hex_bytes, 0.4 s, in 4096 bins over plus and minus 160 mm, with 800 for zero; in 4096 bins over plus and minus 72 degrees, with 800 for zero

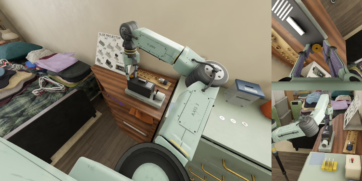R -28 356 476, 0 100 0, -95 0 -32, 38. Camera 1322, 0 72 69, 100 0 0

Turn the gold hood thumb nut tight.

8017FA8028027FF6A7ADE
